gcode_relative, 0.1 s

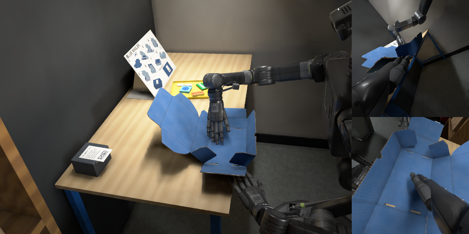R 467 -113 834, -31 -32 -90, 9 93 -37, 29, tips 55 104 74, 26 143 97, 4 153 102, -18 146 97, -40 123 85. L 327 257 776, 21 -41 -89, -40 79 -46, 29, tips 55 -104 74, 29 -144 96, 5 -152 104, -18 -145 98, -40 -123 85. Base. Camera 328 971 1649, 27 -78 -57, -96 -27 -9

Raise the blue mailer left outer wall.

T1 G91 G1 X-0.6 Y-0.2 Z0.3 A0.0 B0.0 C0.0 S14.6
T2 G91 G1 X14.2 Y-12.6 Z4.3 A-2.4 B-0.9 C-3.5 S29.9
